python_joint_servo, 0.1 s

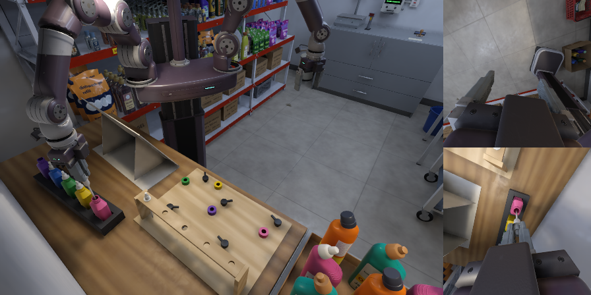R joints 34 31 27 84 0 39 -98, 417 -426 239, -1 1 -100, 90 -44 -1, 13. L joints 60 16 23 105 0 36 -60, 239 499 295, 0 0 -100, 0 -100 0, 94. Torso joints 898. Base. Camera 1036 -225 762, -72 29 -64, 36 93 1
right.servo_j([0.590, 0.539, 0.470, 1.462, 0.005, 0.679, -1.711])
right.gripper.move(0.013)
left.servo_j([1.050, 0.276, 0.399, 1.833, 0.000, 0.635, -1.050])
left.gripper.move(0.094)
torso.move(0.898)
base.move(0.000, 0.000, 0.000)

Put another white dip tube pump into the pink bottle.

right.servo_j([0.588, 0.634, 0.512, 1.425, 0.007, 0.575, -1.710])
right.gripper.move(0.000)
left.servo_j([1.049, 0.276, 0.399, 1.834, 0.000, 0.635, -1.049])
